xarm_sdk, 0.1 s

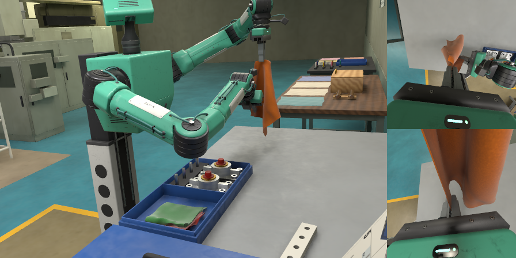R 499 188 196, 0 75 -66, 100 -1 -1, 2. L 528 231 399, -1 0 -100, -6 -100 0, 3. Base. Camera 871 -1184 526, -42 87 -27, 91 41 -7
right.set_servo_cartesian([498.6, 187.5, 196.3, -179.2, -48.6, 88.8])
right.set_gripper_position(16)
left.set_servo_cartesian([528.3, 230.7, 398.6, 179.8, 0.4, -3.6])
left.set_gripper_position(22)
base.move(0.0, 0.0, 0.0)

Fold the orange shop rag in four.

right.set_servo_cartesian([501.0, 173.4, 197.9, -179.1, -44.7, 89.3])
right.set_gripper_position(21)
left.set_servo_cartesian([528.4, 232.6, 397.5, 179.8, 0.4, 2.4])
left.set_gripper_position(46)
